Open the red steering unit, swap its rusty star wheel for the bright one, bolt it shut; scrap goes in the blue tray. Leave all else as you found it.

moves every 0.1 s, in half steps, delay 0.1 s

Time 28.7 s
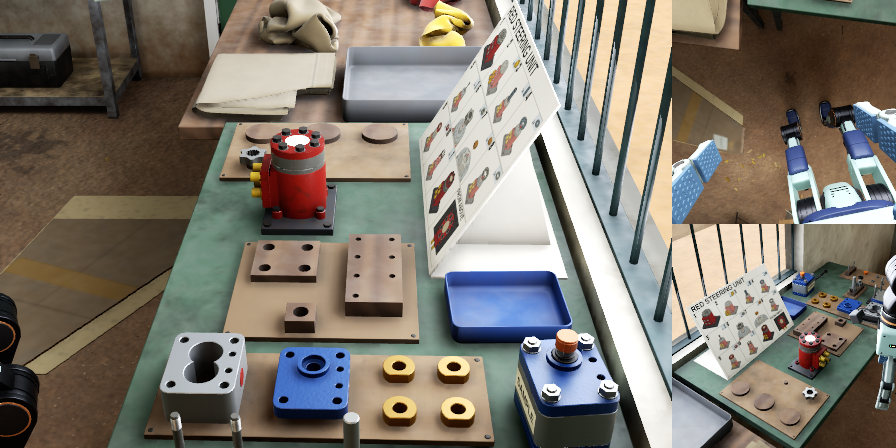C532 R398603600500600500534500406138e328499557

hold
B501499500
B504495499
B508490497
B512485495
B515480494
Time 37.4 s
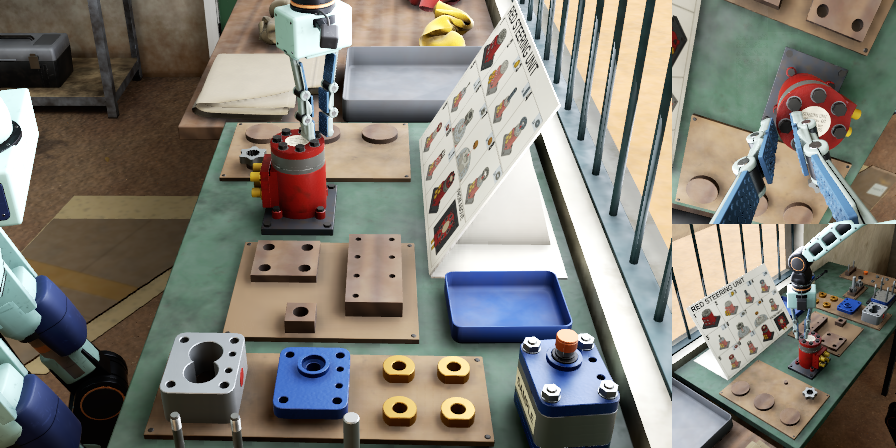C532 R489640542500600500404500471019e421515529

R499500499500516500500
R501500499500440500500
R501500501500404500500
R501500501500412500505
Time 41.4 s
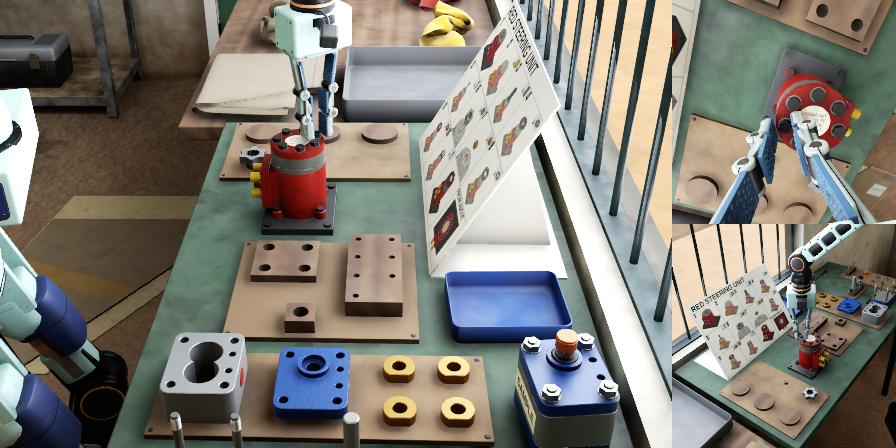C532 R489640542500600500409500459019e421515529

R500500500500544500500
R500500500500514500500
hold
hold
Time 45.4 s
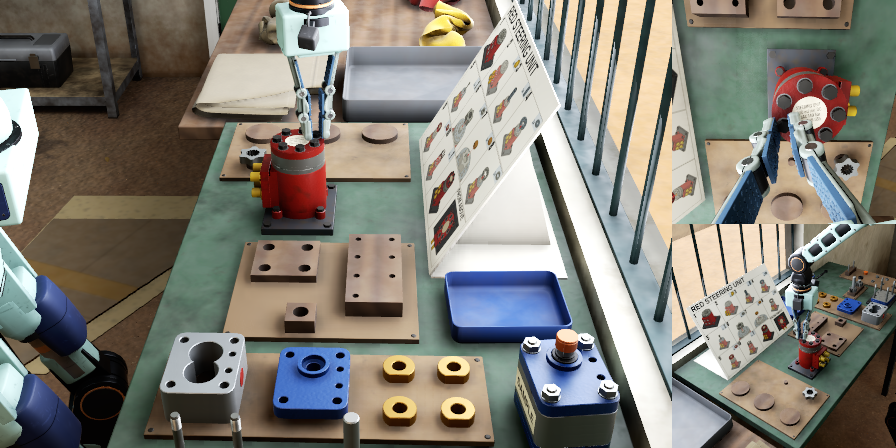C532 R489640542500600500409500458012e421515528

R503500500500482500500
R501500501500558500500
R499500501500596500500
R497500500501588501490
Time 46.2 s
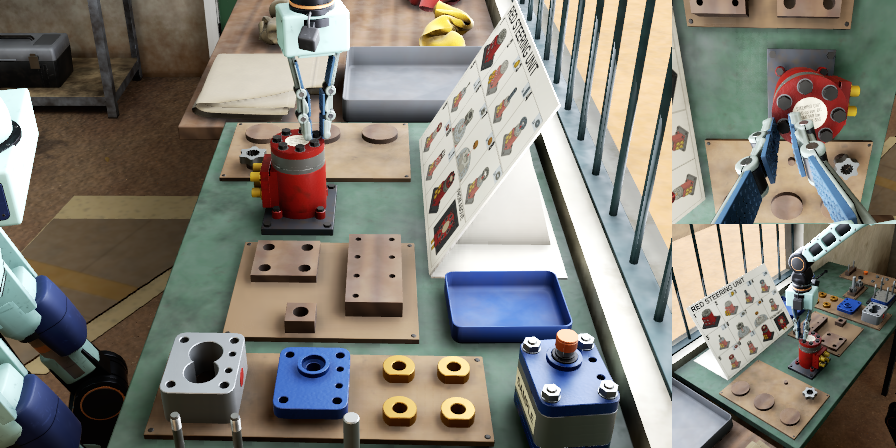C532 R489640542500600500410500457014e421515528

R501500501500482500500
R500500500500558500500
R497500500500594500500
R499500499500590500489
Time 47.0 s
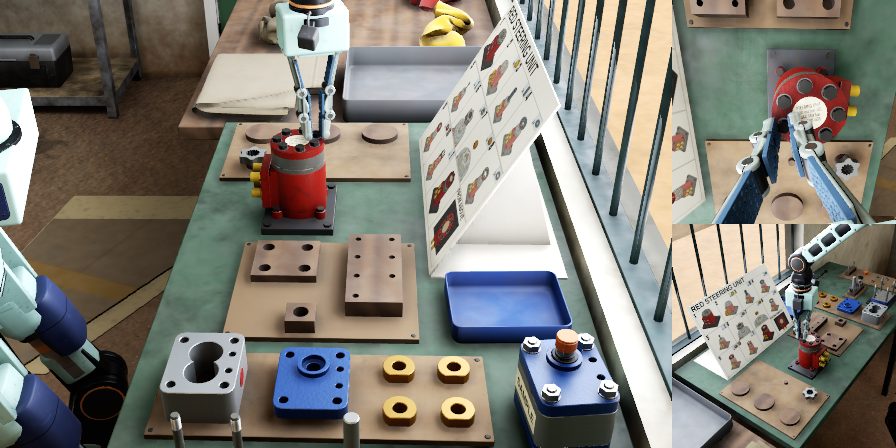C532 R489640542500600500410500457012e421515528

R501500501501484499500
R501500501500560500500
R499502501500594503500
R499500499500588500490
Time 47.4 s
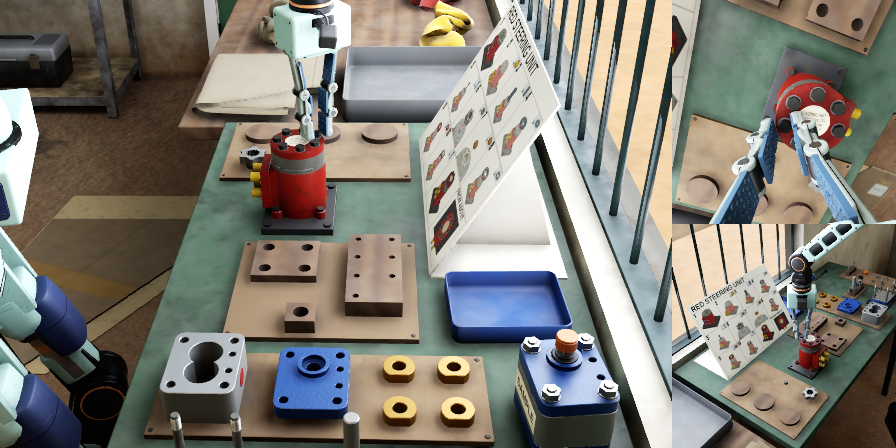C532 R489640542500600500408500460019e421515529

R500500497500520500500
R500500500500442500500
R501500501500404500500
R501498501501412499505
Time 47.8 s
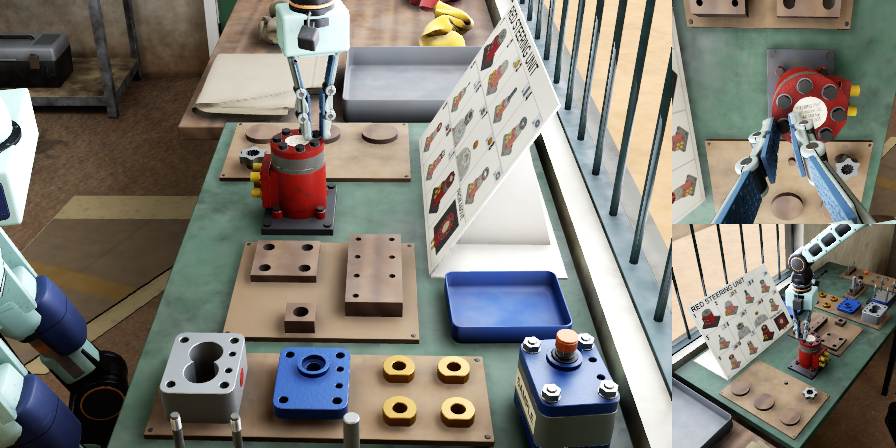C532 R489640542500600500414500449014e421515528

R501500501501484499500
R501500501500558500500
R497502500499594501500
R500500500500586500489
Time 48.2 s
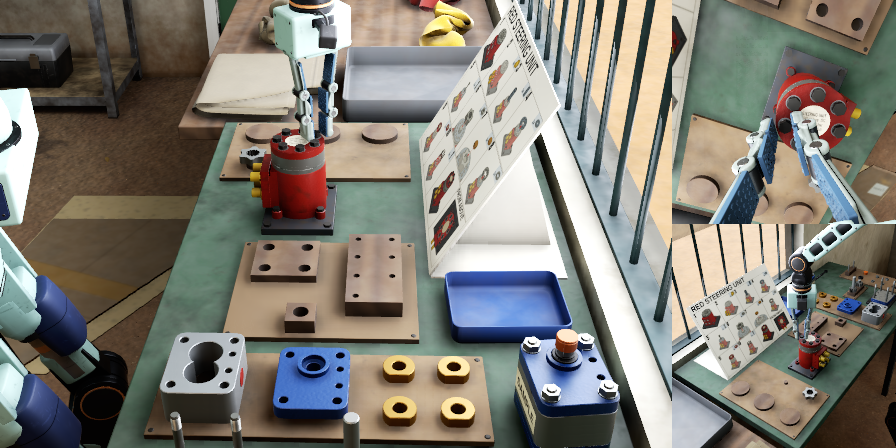C532 R489640542500600500408500461019e421515530

R500500500500518500500
R500500500500440500500
R501498501500404500500
R503498500501412499506
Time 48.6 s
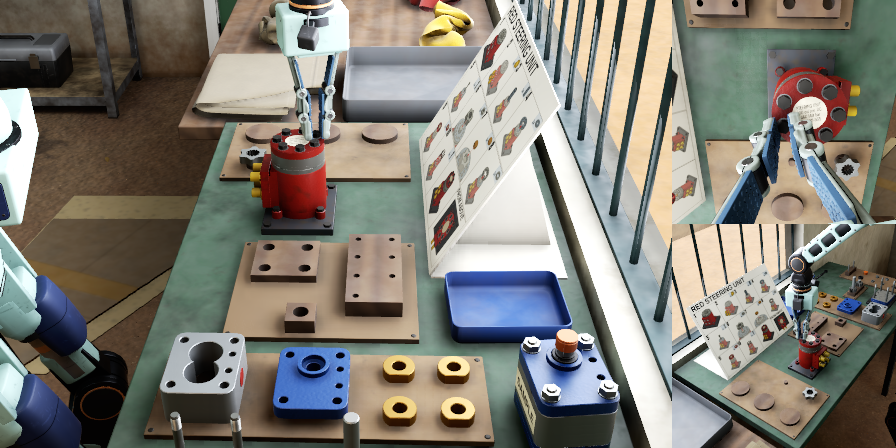C532 R489640542500600500409500458012e421515528

R503498500501482499500
R500500500501556501500
R499502501500584503500
R500502500499576501500
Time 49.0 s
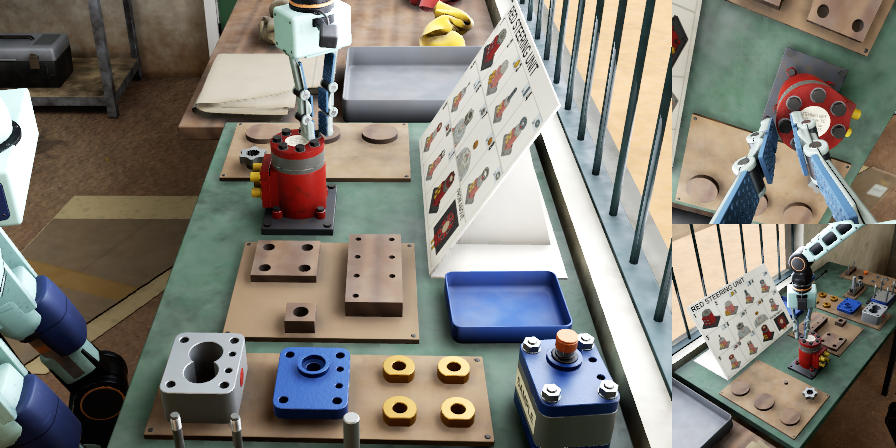C532 R489640542500600500408500460019e421515529

R500500500500544500500
hold
hold
hold
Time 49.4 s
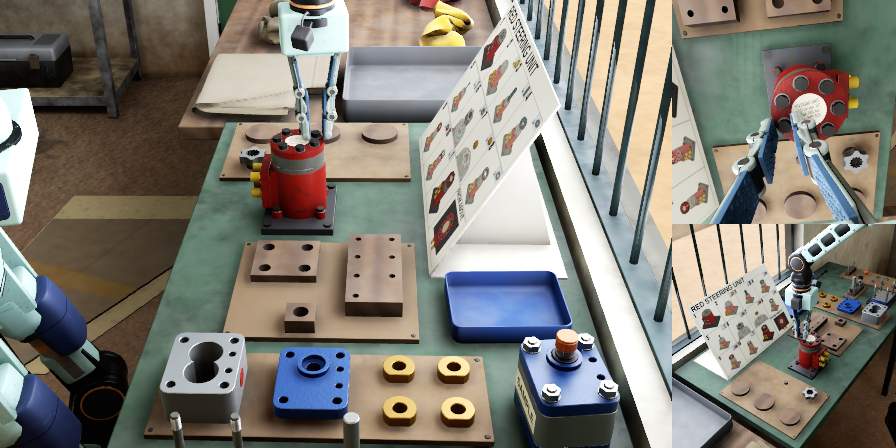C532 R489640542500600500401500486019e420516531

hold
R500500500500468500490
R500500500500436500500
R500500497500416500500
R501498499501420499505
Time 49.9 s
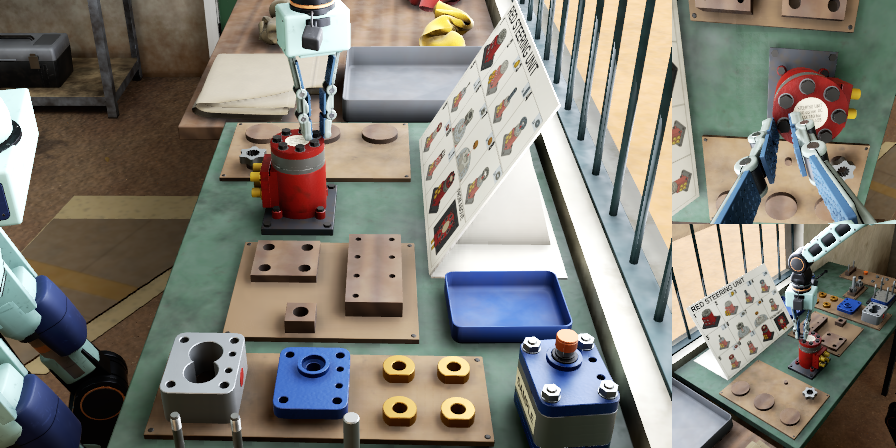C532 R489640542500600500410500456014e422515528

R501498501500484500500
R501500501500560500500
R501500501500596500500
R501500501500588500495
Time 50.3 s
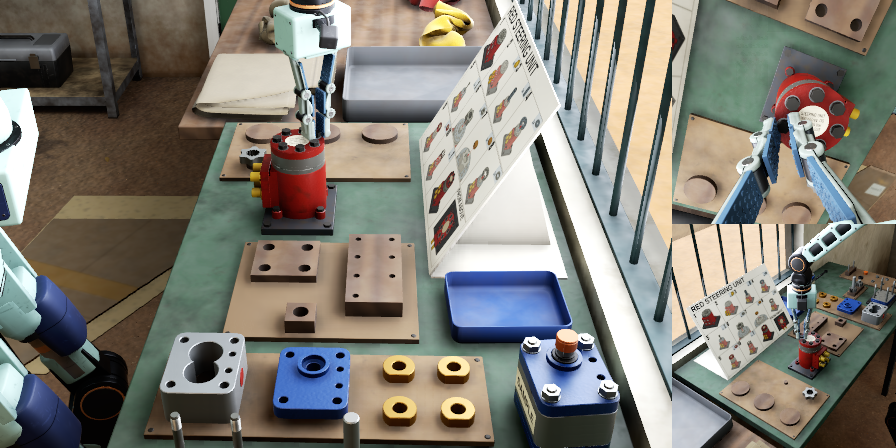C532 R489640542500600500404500471012e421515529

R501500501500516500500
R501500499500442500495
R501498499501406499500
R501498499501414499510
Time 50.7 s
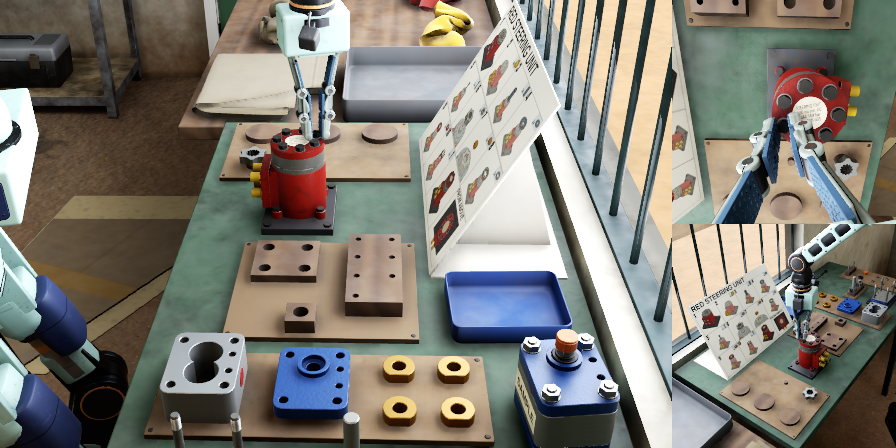C532 R489640542500600500414500449012e421515528

R503498500500482500507
R499502501500558500500
R499502501500594500500
R497500500499590501489
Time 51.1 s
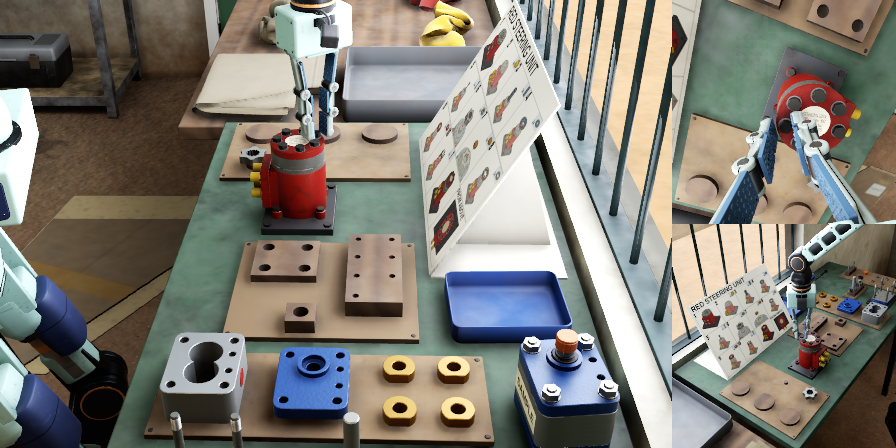C532 R489640542500600500404500470019e421515529

R500500500500516500500
R501500501500440500500
R501500499500404500500
R501500499501412499506
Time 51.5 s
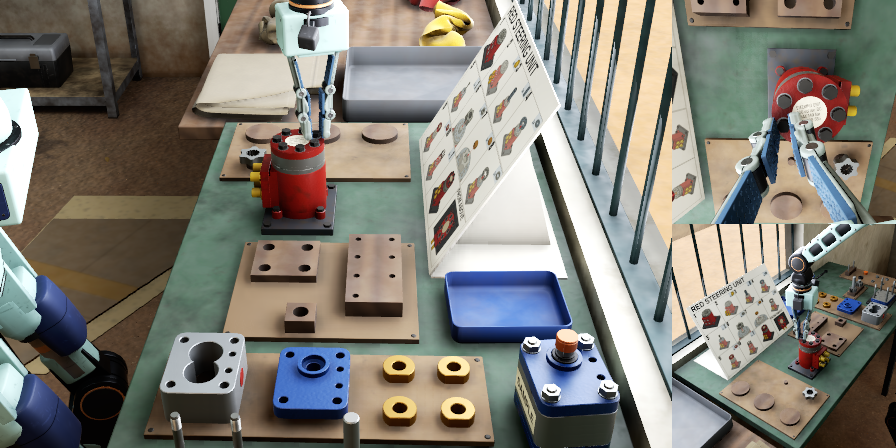C532 R489640542500600500410500457013e421515528

R501500499501484499500
R500500500500560500500
R499502501499594501500
R499502501499588501489
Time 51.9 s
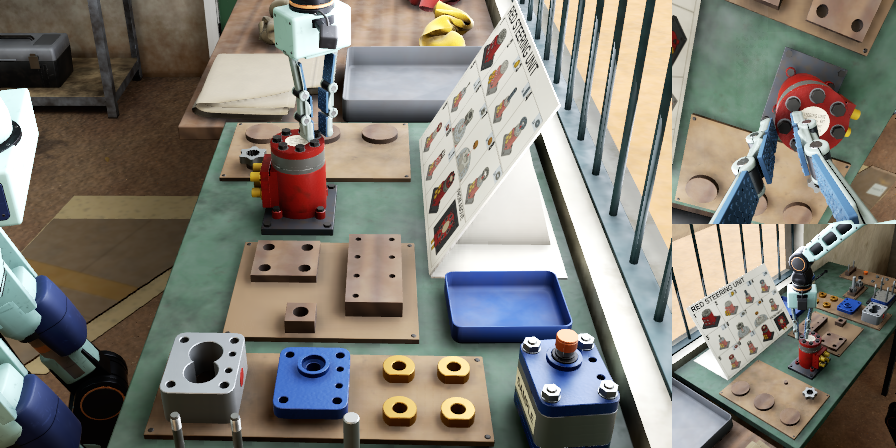C532 R489640542500600500408500462020e421515529

R500500500500516500500
R500500500501440499500
R500498500501406499500
R503498500500412500505
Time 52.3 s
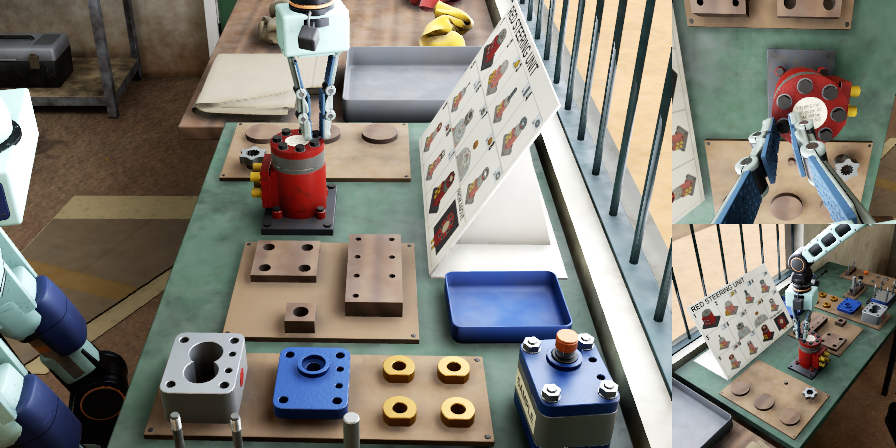C532 R489640542500600500414500449014e421515528

R503498500500482500500
R500500500500560500500
R497502500500596500500
R499500501500588500489
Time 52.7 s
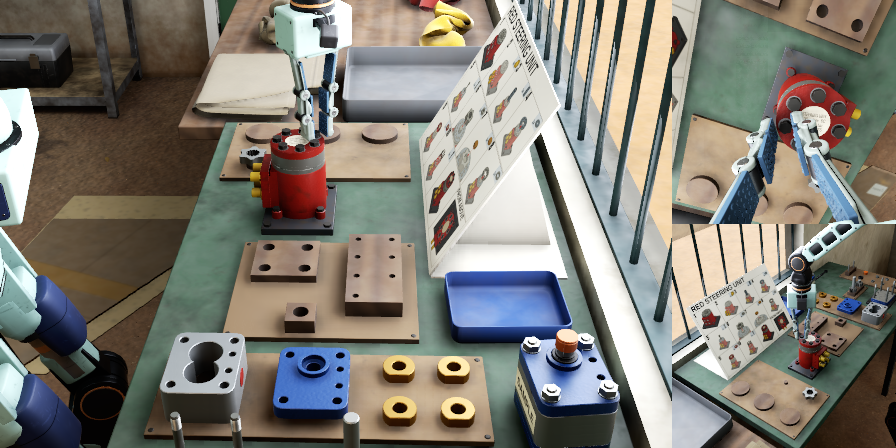C532 R489640542500600500404500471019e421515529

R500500500500516500500
R501500499500440500500
R501500499500404500500
R501498499500410500506
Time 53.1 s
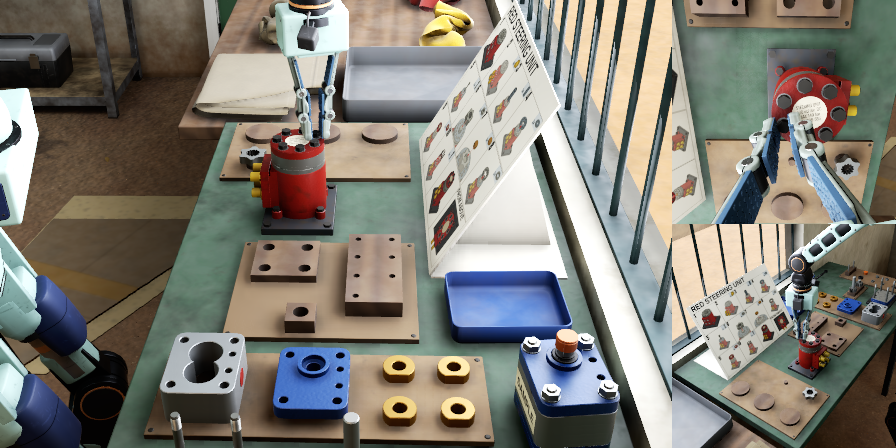C532 R489640542500600500409500458012e421515528

R503500500500482500500
R501500501500560500500
R499502501500596500500
R497500500500588500490
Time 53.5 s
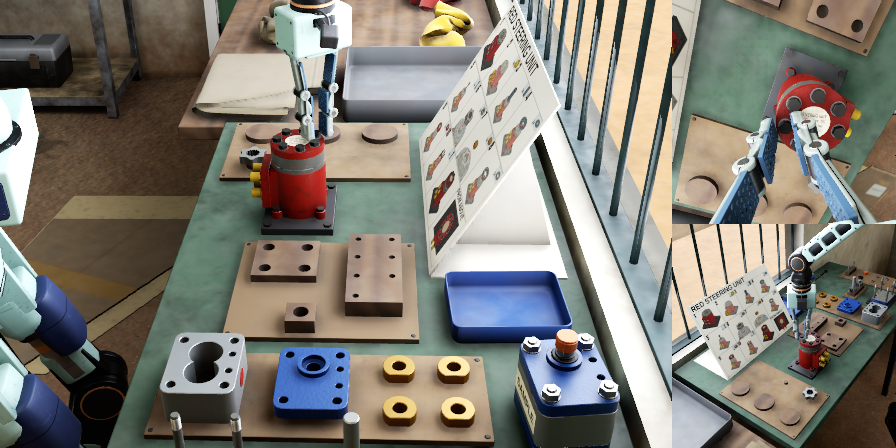C532 R490640542500600500408500461019e421515529

R499500499500520500500
R500500500500440500500
R501500501500404500500
R501500501500412500505
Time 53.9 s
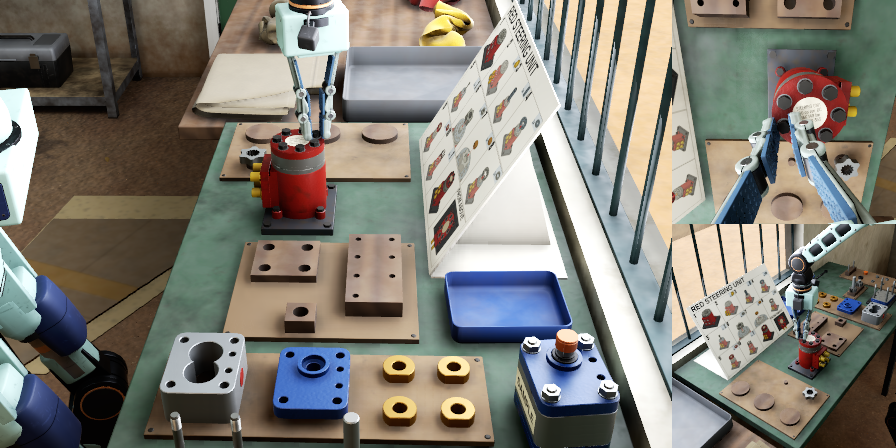C532 R489640542500600500410500457014e421515528

R501500501500484500500
R500500500500560500500
R497500500501594501500
R500500500501588501489
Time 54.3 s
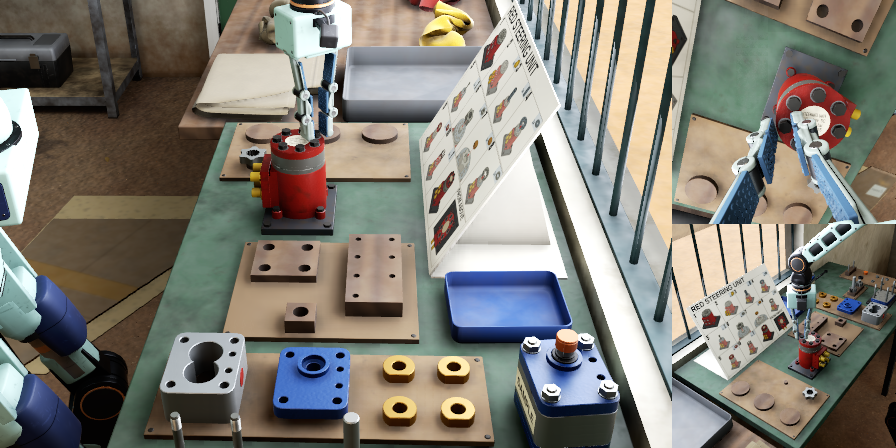C532 R489640542500600500404500471019e421515529

R501500499500516500500
R500500500499440499500
R501500501501404499500
R501500501500414500506
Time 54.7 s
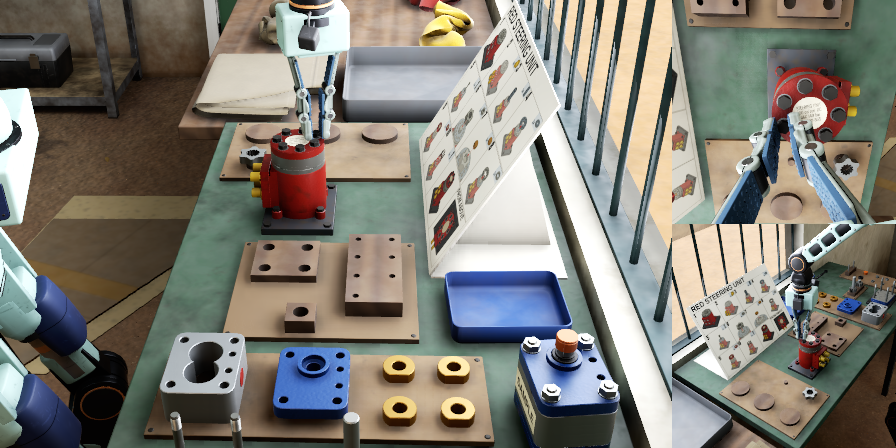C532 R489640542500600500410500457012e421515528

R501500501500484500500
R501500501500558500500
R499500499500594500500
R499500499500588500490
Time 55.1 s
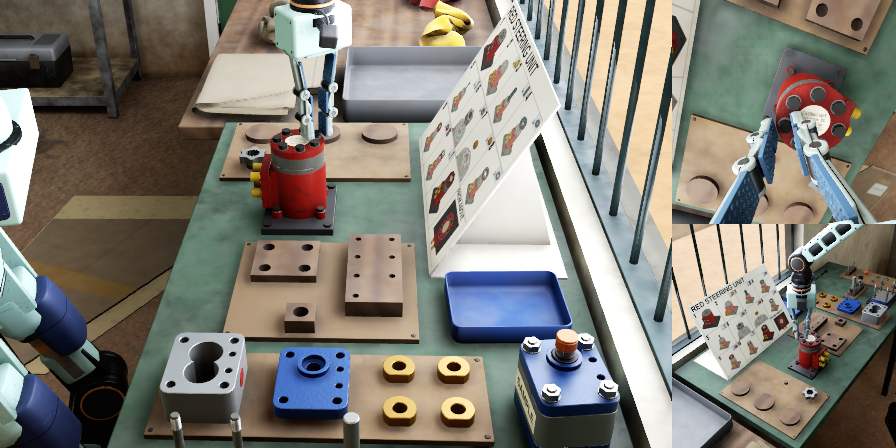C532 R489640542500600500408500462019e421515530

R500500500500516500500
R500500500500440500500
R501500499500404500500
R501500499500412500505
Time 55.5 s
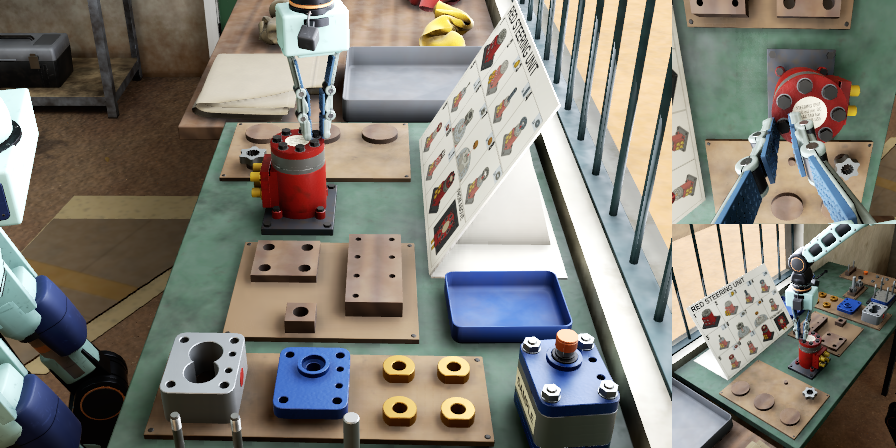C532 R489640542500600500410500457014e421515528

R503500500500484500500
R501500501500560500500
R501500501500596500500
R501500501500590500493
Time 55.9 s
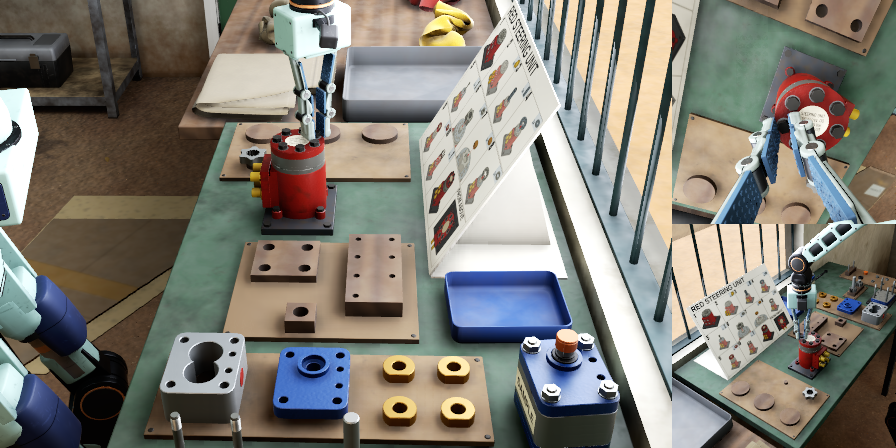C532 R489640542500600500408500461014e421515529

R501500501500516500493
R500500500500442500491
R501500501501404499500
R501500501501412499505
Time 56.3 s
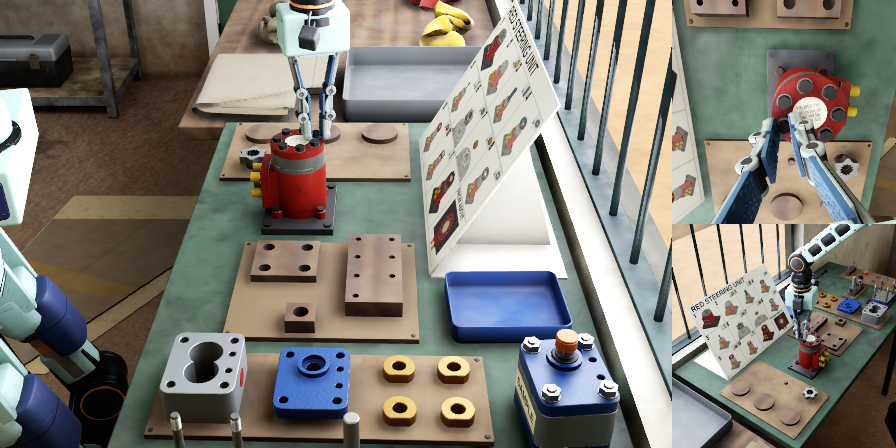C532 R489640542500600500409500458014e421515528

R501500501501482499500
R499500499500556500500
R499500499499584501500
R500500500499576501500
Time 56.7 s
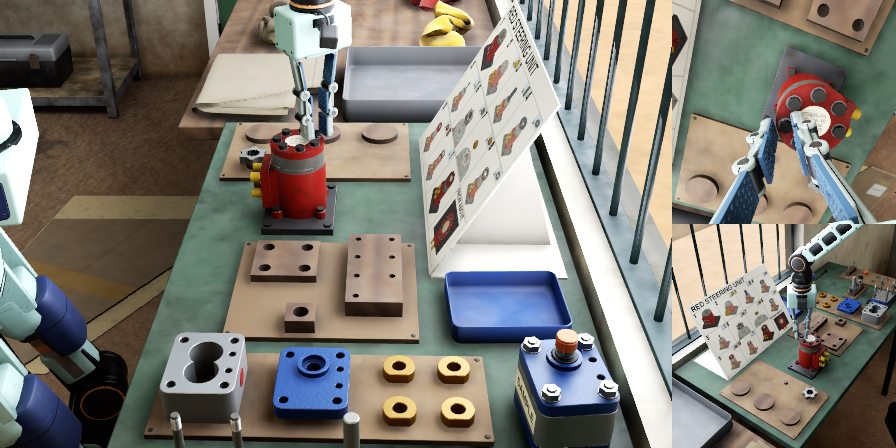C532 R489640542500600500409500459019e421515529

R501500501500544500500
hold
R500500500500502500500
hold
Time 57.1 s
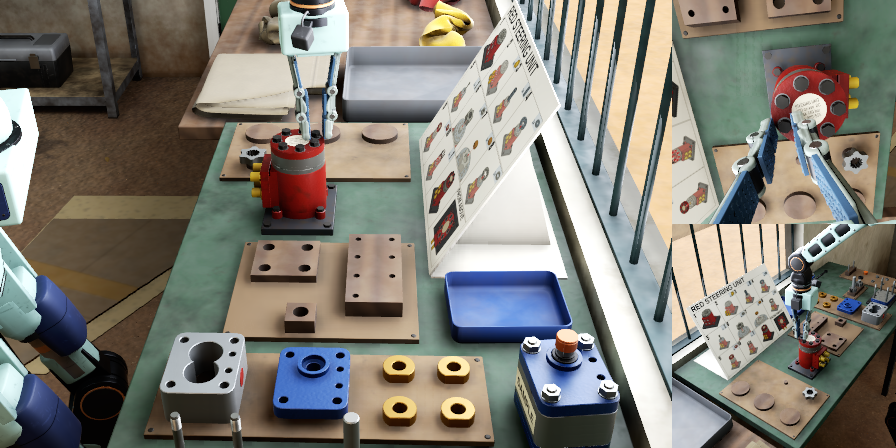C532 R489640542500600500401500486019e420516531

hold
R500500500500468500489
R500500500501436499500
R500500497501414499500
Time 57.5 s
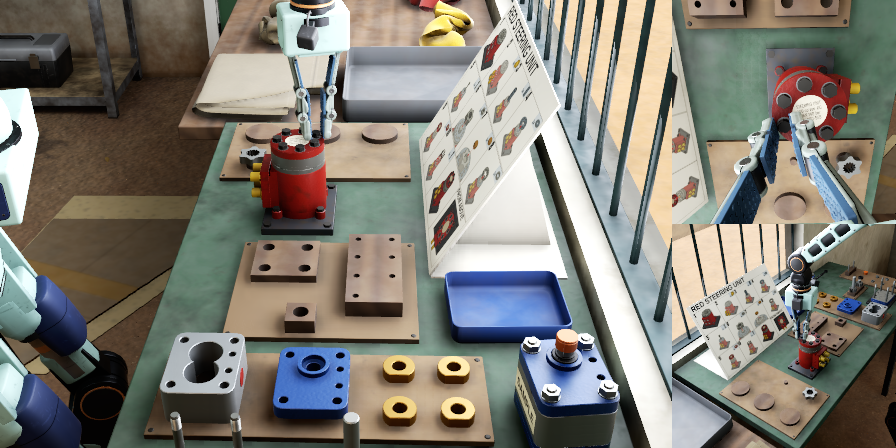C532 R489640542500600500410500456013e421515529

R501498499500418500506
R503500500500486500500
R503500500500560500500
R497500500500596500500
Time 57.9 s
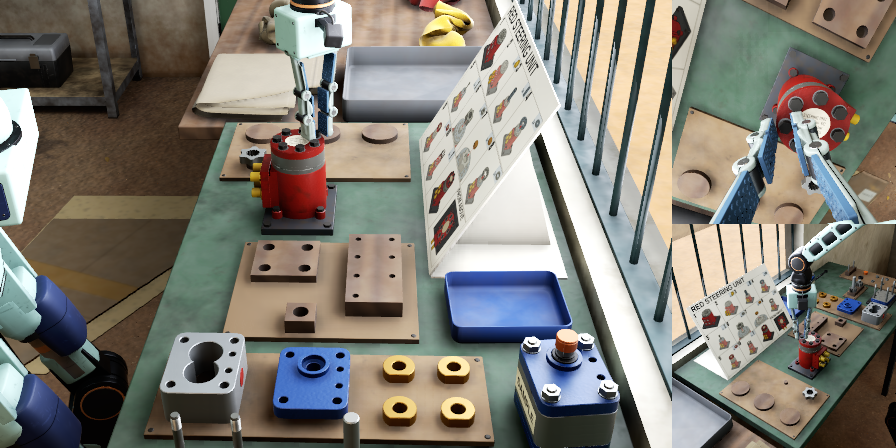C532 R489640542500600500408500461019e421515528

R499500501500590500490
R500500500500518500500
R501500499500442500500
R501500501500404500500
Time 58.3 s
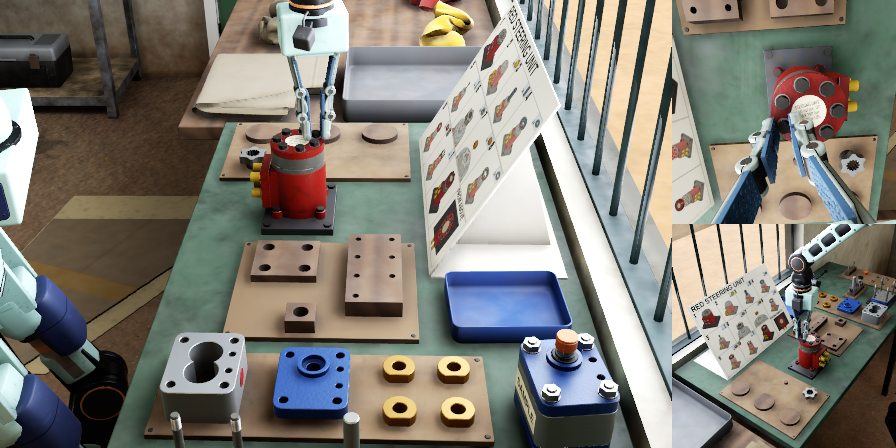C532 R489640542500600500406500467014e421515529

R501500501501412499505
R501500501501482499500
R501500501500558500500
R499502501499594501500
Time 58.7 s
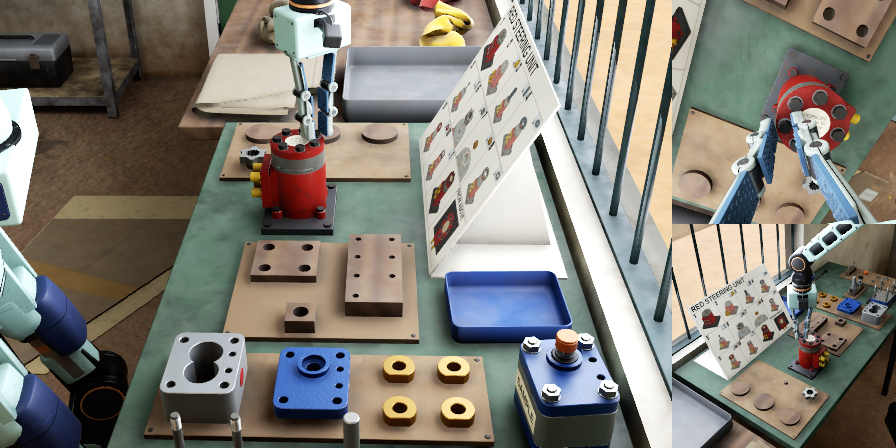C532 R489640542500600500412500453019e421515528

R499500499499588501489
R499500499500518500500
R500500500501440499500
R501500501501404499500
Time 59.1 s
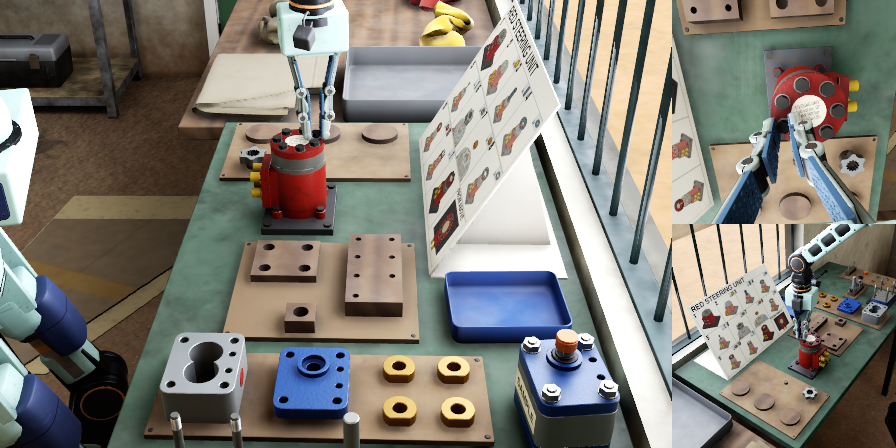C532 R489640542500600500409500458012e421515529

R501500501500410500506
R501500501500482500500
R500500500500560500500
R499500499501594501500
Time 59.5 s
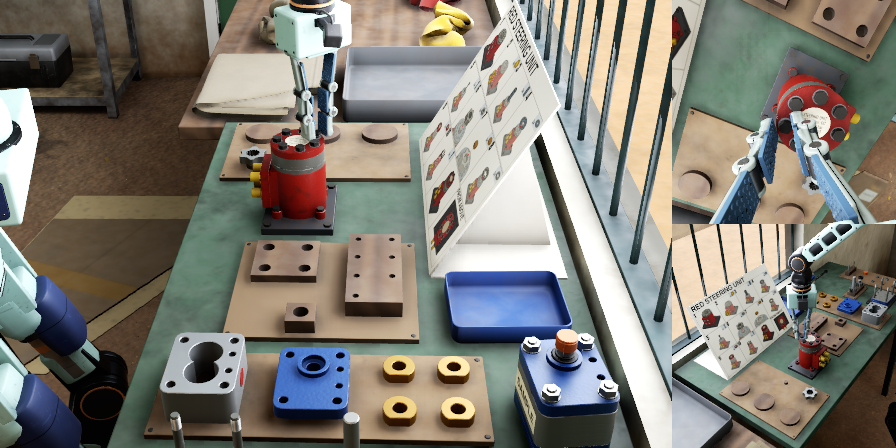C532 R489640542500600500412500452019e421515528

R500500500501588501490
R500500500500518500500
R500500500499440499500
R501500501500404500500
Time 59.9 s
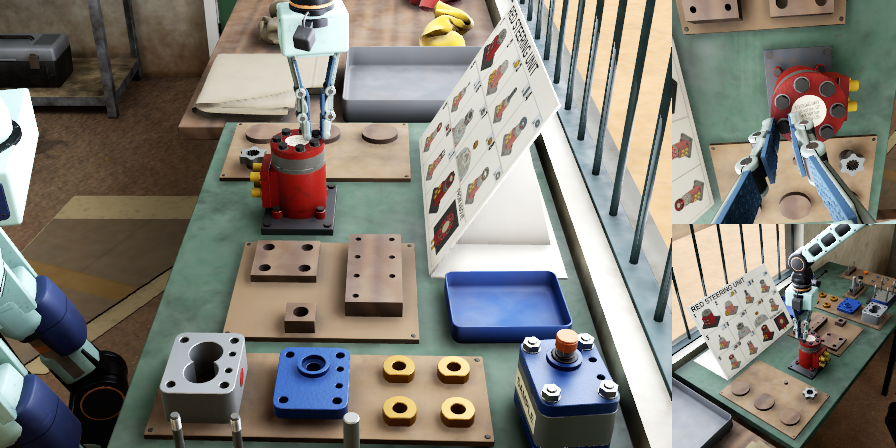C532 R489640542500600500409500457014e421515529

R501500501500410500505
R501500501501484499500
R501500501500560500500
R499500499501596501500
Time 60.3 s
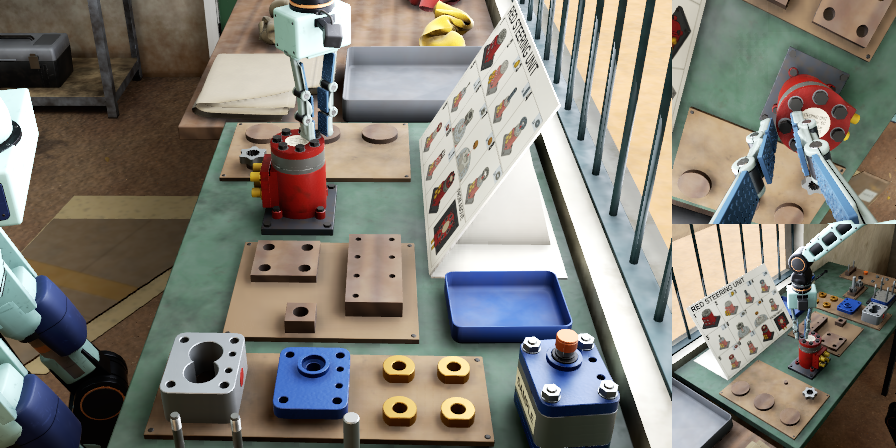C532 R489640542500600500408500461019e421515528

R500500500500586500489
R499500499500518500500
R500500500500440500500
R501500499500406500500
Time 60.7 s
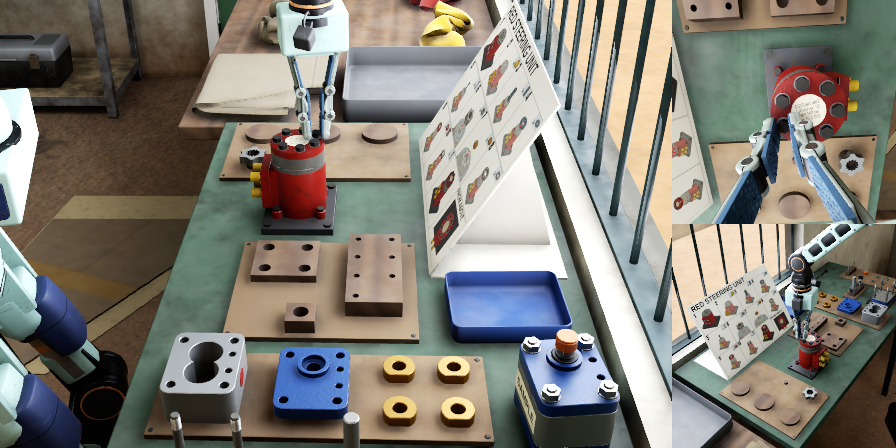C532 R489640542500600500406500467013e421515529

R501500499500410500506
R501500499500482500500
R503500500500560500500
R499500501500594500500
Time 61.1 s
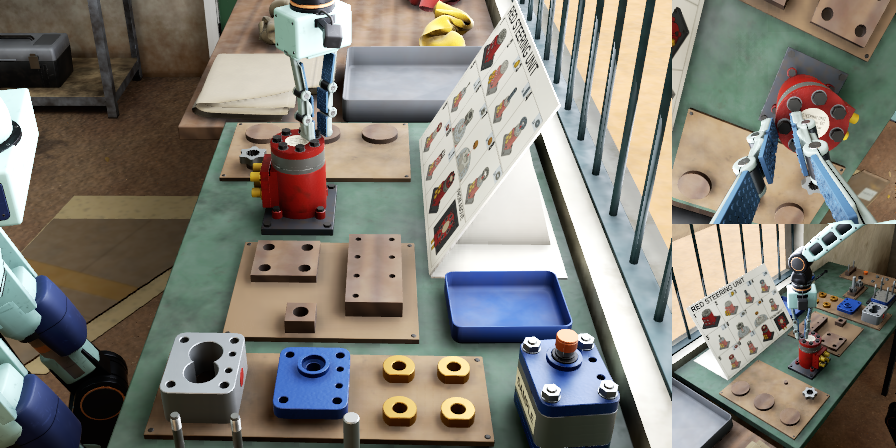C532 R489640542500600500412500453019e421515528

R500500500500588500490
R500500500500518500500
R500500500500438500500
R501500501501404499500
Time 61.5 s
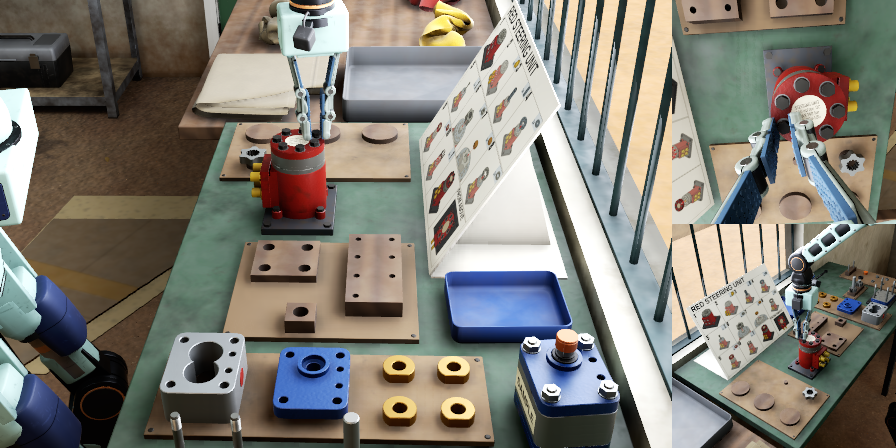C532 R489640542500600500406500466014e421515529

R501500501501412499505
R501500501500482500500
R501500501500560500500
R497500500500596500500
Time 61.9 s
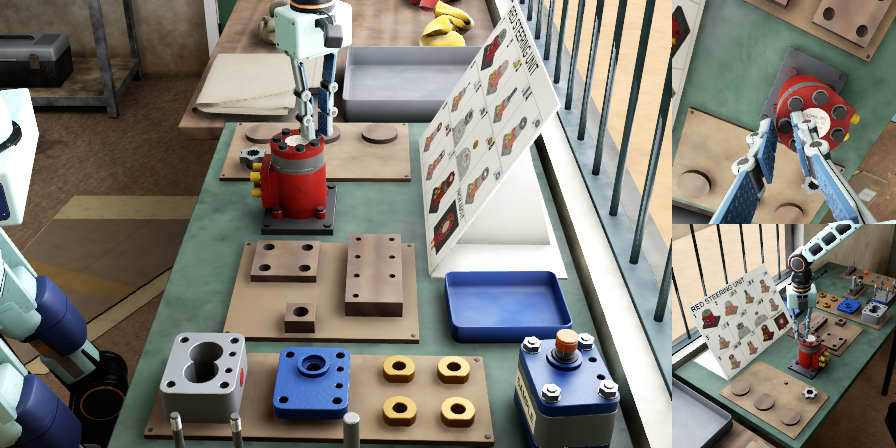C532 R490640542500600500411500453019e421515528

R499500499500586500489
R500500500500516500500
R501500499500440500500
R501498499500404500500
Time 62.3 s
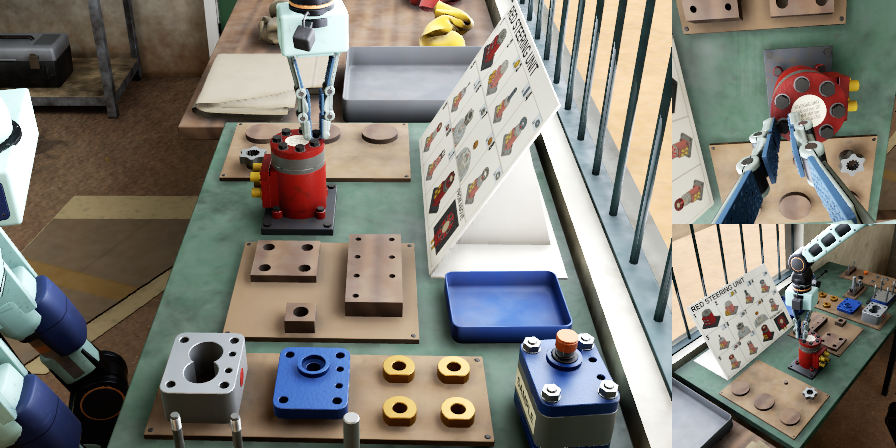C532 R489640542500600500410500457012e421515529

R501498499500412500506
R503498500501484499500
R501500501500560500500
R499502501499596501500
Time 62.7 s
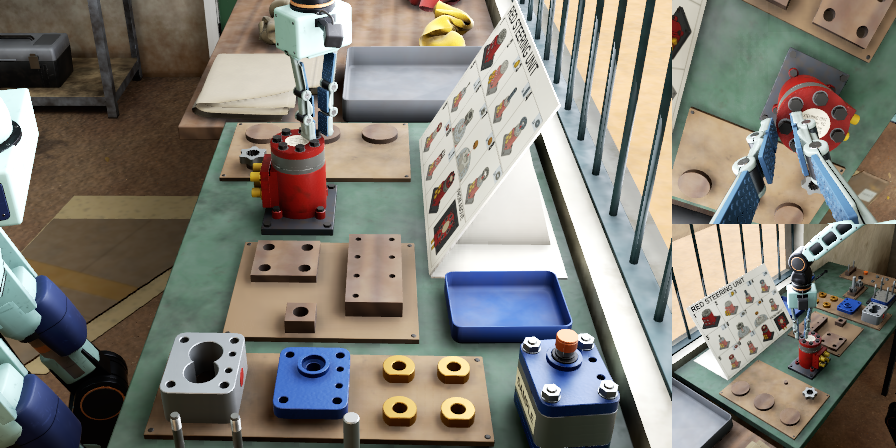C532 R489640542500600500408500462019e421515528

R499502501500588500490
R499500499500516500500
R499500499500442500500
R501498501500406500500
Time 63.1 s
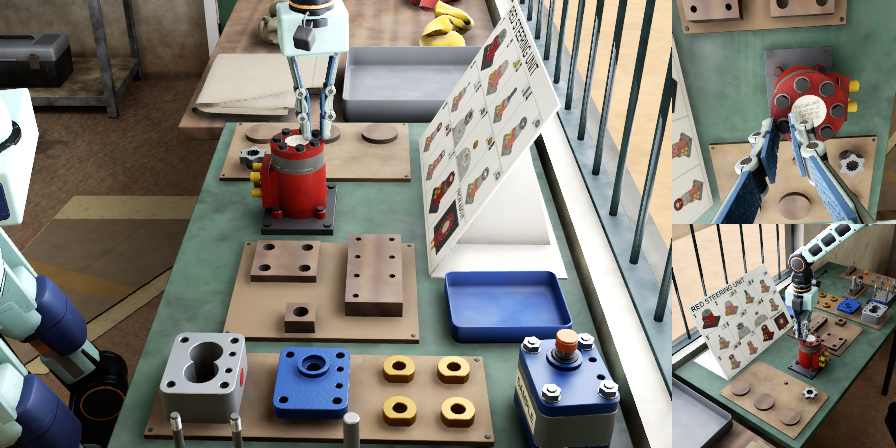C532 R489640542500600500410500457014e421515529

R503498500501410499505
R503498500501484499500
R501498501500560500500
R497500500499596501500
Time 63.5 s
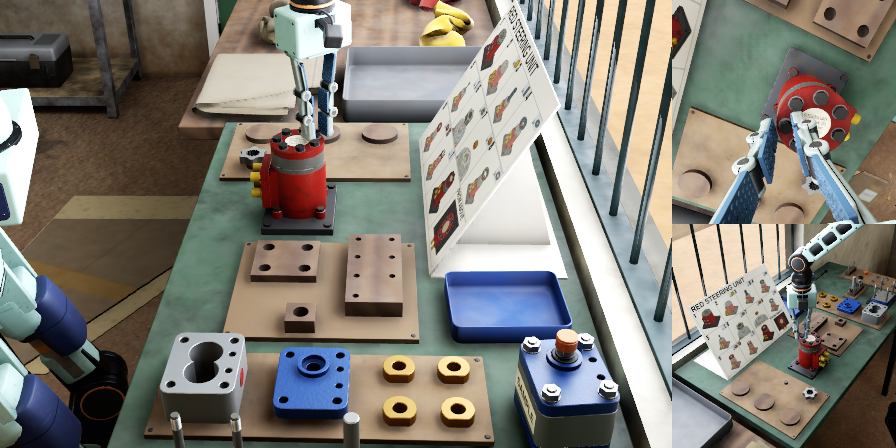C532 R489640542500600500408500462019e421515528

R497502500499588501489
R500502500500516500500
R501500499501442499500
R500498500501404499500
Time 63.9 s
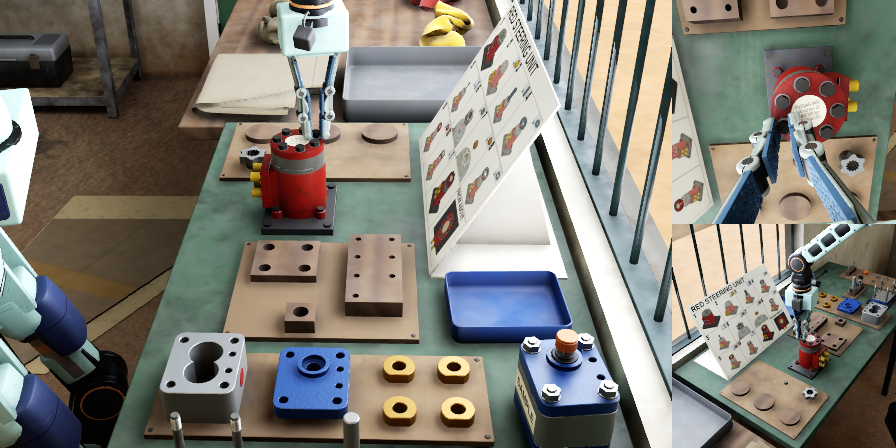C532 R489640542500600500409500458012e421515529

R501498501500410500507
R501498501500482500500
R500500500500558500500
R499502499500584500500
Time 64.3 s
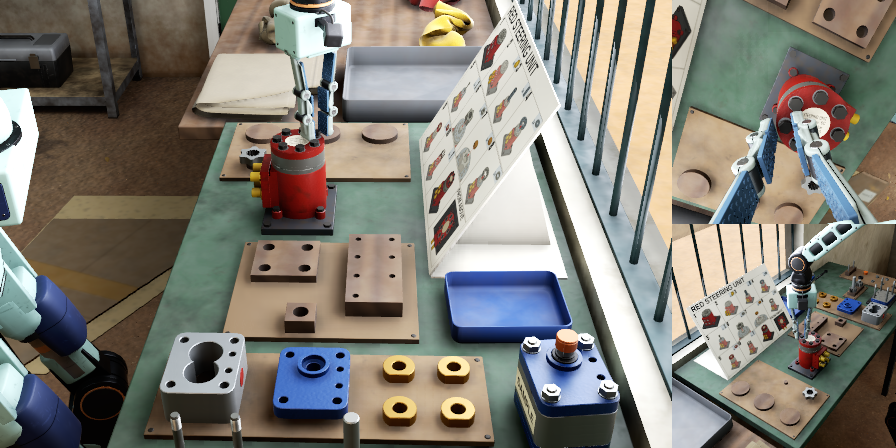C532 R489640542500600500408500460020e421515528

R500502500500576500500
R500500500500544500500
R499500501500514500500
R500500500500502500500
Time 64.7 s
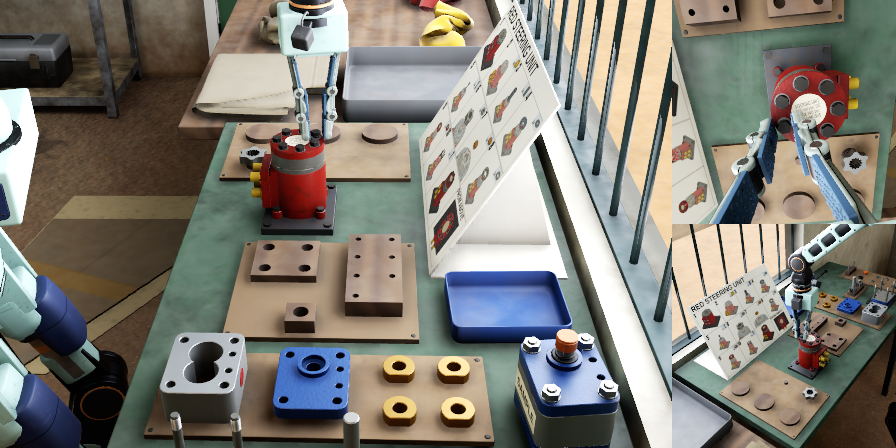C532 R489640542500600500401500486020e420516531

hold
R500500500500494500489
R500500500500468500500
R500500500500440500500
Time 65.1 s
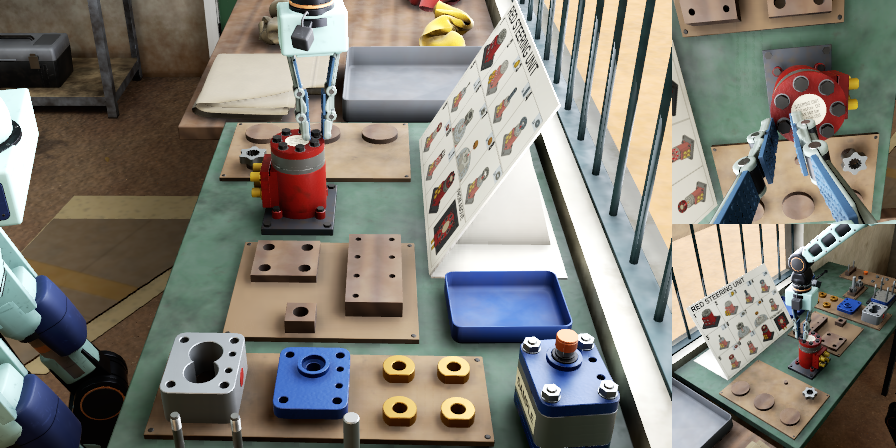C532 R489640542500600500403500476014e421515530

R501500499500418500500
R501498499500416500505
R501498499500484500500
R500498500500560500500
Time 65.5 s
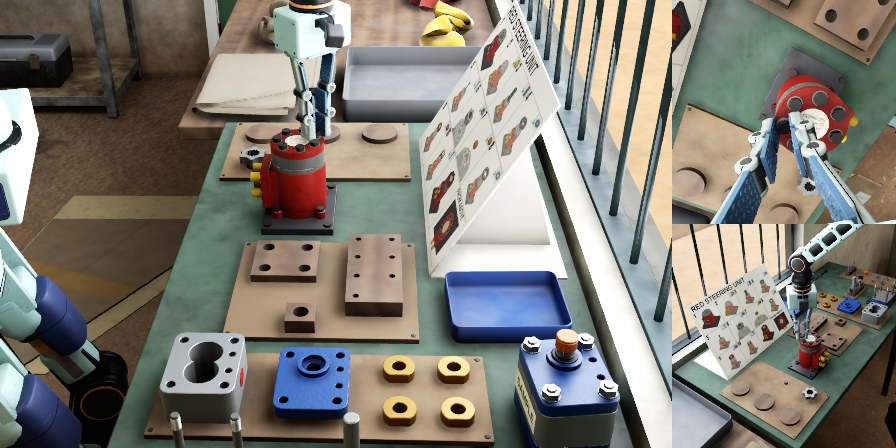C532 R489640542500600500417500445019e422515527

R499502501500596500500
R499502501500588500490
R500500500500516500500
R501500499500442500500
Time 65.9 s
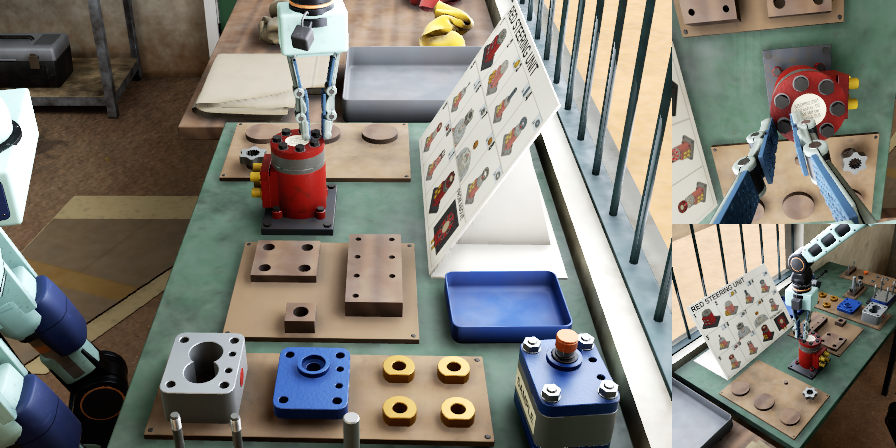C532 R489640542500600500402500482013e420516530

R501500499500404500500
R501500499501410499506
R503500500500484500500
R501500501500560500500
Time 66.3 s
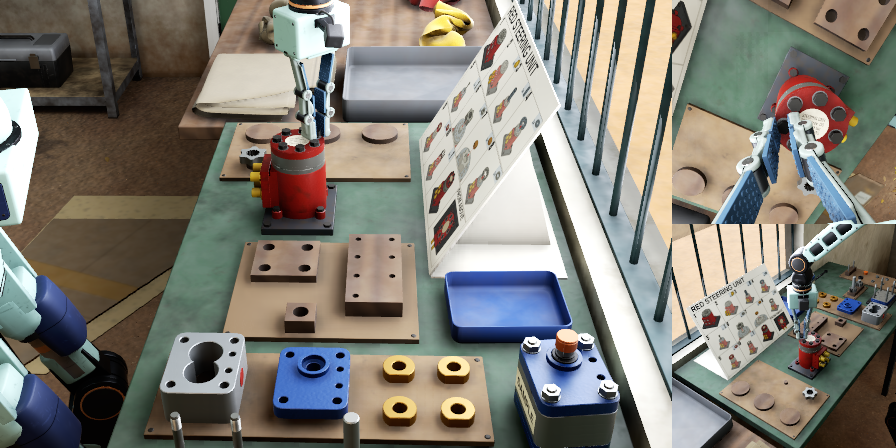C532 R490640542500600500421500439019e422515527

R499500501500594500500
R497500500500588500490
R500500500500516500500
R501500499500440500500
